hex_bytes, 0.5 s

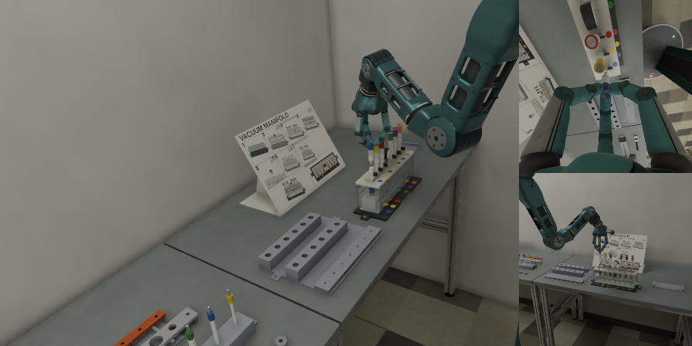R 262 442 1088, -1 100 0, 9 0 -100, 10, tips 0 -13 151, 12 7 151, -12 7 151. Base. Camera 674, -6 41 91, 99 15 0

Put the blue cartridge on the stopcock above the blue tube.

80580083C800800800FFF800800800800800800800800800800800800
